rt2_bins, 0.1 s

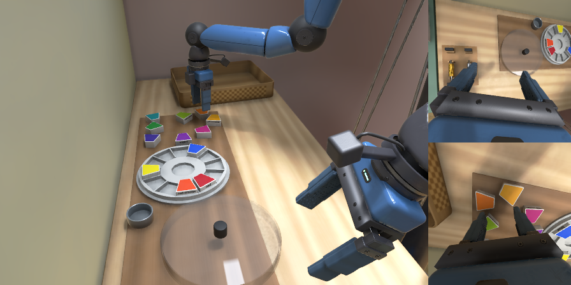R 362 -511 79, 1 1 -100, -9 100 1, 59. L 494 197 213, 40 -37 -84, -47 -87 16, 94. Base. Camera 726 410 528, -35 -78 -52, -91 42 -3

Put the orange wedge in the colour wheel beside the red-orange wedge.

0 124 121 123 127 128 113 94 128 128 128 128 128 128 0 128 128 128
